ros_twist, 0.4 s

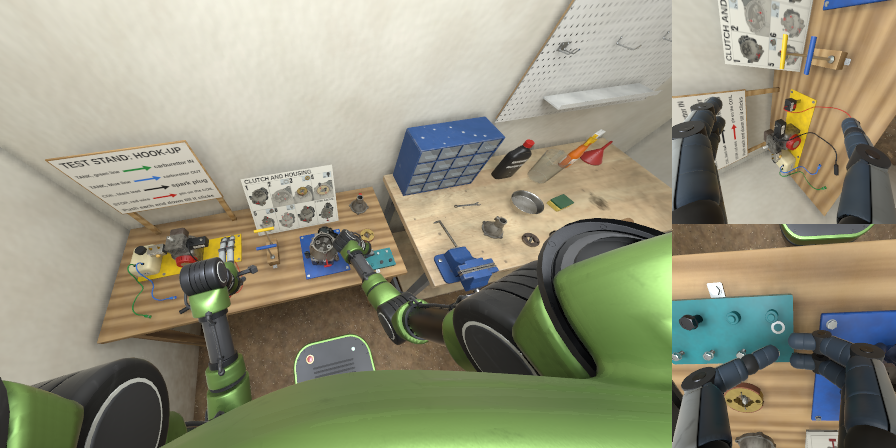R 475 -204 862, 0 -3 -100, -6 100 -3, 9, tips 0 -14 129, 12 13 130, -12 13 130. L 447 248 1147, 76 5 -64, -64 -4 -76, 126, tips 0 75 145, 12 -74 147, -12 -74 147. Base. Head -12 58. Camera 100 -14 1833, 52 -11 -85, -21 -98 0

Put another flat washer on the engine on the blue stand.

right_twist: {linear: {x: -0.009, y: -0.005, z: -0.011}, angular: {x: 0.00, y: 0.00, z: 0.00}}
right_gripper: {position: 0.013}
right_thumb: {thumb_x: 0.000, thumb_y: 0.000, thumb_z: 0.000}
right_index: {index_x: 0.000, index_y: 0.000, index_z: 0.000}
right_middle: {middle_x: 0.000, middle_y: 0.000, middle_z: 0.000}
left_twist: {linear: {x: 0.000, y: 0.000, z: 0.000}, angular: {x: 0.00, y: 0.00, z: 0.00}}
left_gripper: {position: 0.126}
left_thumb: {thumb_x: 0.000, thumb_y: 0.000, thumb_z: 0.000}
left_index: {index_x: 0.000, index_y: 0.000, index_z: 0.000}
left_middle: {middle_x: 0.000, middle_y: 0.000, middle_z: 0.000}
cmd_vel: {linear: {x: 0.000, y: 0.000}, angular: {z: 0.000}}
head: {pan: 0.00, tilt: 0.00}
